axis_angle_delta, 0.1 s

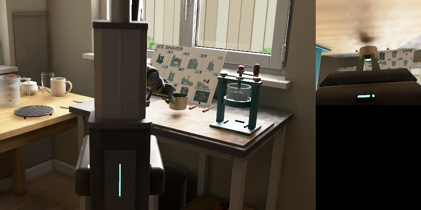R 430 -207 90, 62 -50 -60, 63 77 0, 15. Base. Camera -1136 -4 505, 96 -9 -27, -9 -100 3

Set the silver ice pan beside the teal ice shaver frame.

position: -4.8 -2.0 0.7; rotation: -0.54 -0.80 -0.28 0.3; gripper: 0.0
base: 0.0 0.0 0.0
